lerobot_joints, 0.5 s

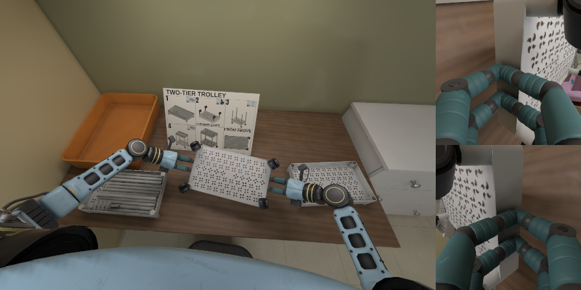R joints -18 25 -3 106 72 -60 80, 391 -152 118, 33 72 -60, 21 -68 -70, 0, tips 19 3 126, 19 11 131, -19 10 133, -19 3 126. L joints 7 46 -32 91 99 -54 70, 426 160 117, 15 -78 -61, -36 -62 70, 0, tips 19 -4 126, 19 -11 132, -19 -10 132, -19 -3 125. Torso joints 801. Base. Head 8 56. Camera 123 10 749, 55 8 -83, 14 -99 0
{"right_j1.pos": -18.4, "right_j2.pos": 24.9, "right_j3.pos": -3.1, "right_j4.pos": 106.1, "right_j5.pos": 71.9, "right_j6.pos": -60.2, "right_j7.pos": 79.7, "right_grip.pos": 0, "right_thumb_x.pos": 19.0, "right_thumb_y.pos": 3.4, "right_thumb_z.pos": 126.2, "right_index_x.pos": 18.6, "right_index_y.pos": 11.0, "right_index_z.pos": 131.5, "right_middle_x.pos": -18.6, "right_middle_y.pos": 10.1, "right_middle_z.pos": 132.8, "right_ring_x.pos": -18.6, "right_ring_y.pos": 3.3, "right_ring_z.pos": 126.2, "left_j1.pos": 7.0, "left_j2.pos": 46.3, "left_j3.pos": -31.9, "left_j4.pos": 90.5, "left_j5.pos": 99.0, "left_j6.pos": -53.8, "left_j7.pos": 70.0, "left_grip.pos": 0, "left_thumb_x.pos": 18.7, "left_thumb_y.pos": -3.8, "left_thumb_z.pos": 126.2, "left_index_x.pos": 18.6, "left_index_y.pos": -11.0, "left_index_z.pos": 131.8, "left_middle_x.pos": -18.6, "left_middle_y.pos": -9.6, "left_middle_z.pos": 131.7, "left_ring_x.pos": -18.6, "left_ring_y.pos": -3.0, "left_ring_z.pos": 125.2, "t1.pos": 800.7, "forward.pos": 0.0, "left.pos": 0.0, "turn_left.pos": 0.0, "pan.pos": 8.0, "tilt.pos": 56.0}

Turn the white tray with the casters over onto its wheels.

{"right_j1.pos": -26.1, "right_j2.pos": 20.7, "right_j3.pos": 4.3, "right_j4.pos": 105.7, "right_j5.pos": 91.0, "right_j6.pos": -56.0, "right_j7.pos": 42.0, "right_grip.pos": 0, "right_thumb_x.pos": 19.0, "right_thumb_y.pos": 2.2, "right_thumb_z.pos": 128.8, "right_index_x.pos": 18.6, "right_index_y.pos": -2.2, "right_index_z.pos": 127.1, "right_middle_x.pos": -18.6, "right_middle_y.pos": -6.2, "right_middle_z.pos": 126.4, "right_ring_x.pos": -18.6, "right_ring_y.pos": 5.2, "right_ring_z.pos": 126.9, "left_j1.pos": -3.9, "left_j2.pos": 41.1, "left_j3.pos": -20.7, "left_j4.pos": 91.4, "left_j5.pos": 112.0, "left_j6.pos": -53.0, "left_j7.pos": 35.8, "left_grip.pos": 0, "left_thumb_x.pos": 18.7, "left_thumb_y.pos": -10.1, "left_thumb_z.pos": 123.9, "left_index_x.pos": 18.6, "left_index_y.pos": 14.2, "left_index_z.pos": 119.3, "left_middle_x.pos": -18.6, "left_middle_y.pos": 13.1, "left_middle_z.pos": 119.9, "left_ring_x.pos": -18.6, "left_ring_y.pos": -11.7, "left_ring_z.pos": 121.5, "t1.pos": 800.7, "forward.pos": 0.0, "left.pos": 0.0, "turn_left.pos": 0.0, "pan.pos": 7.9, "tilt.pos": 56.0}
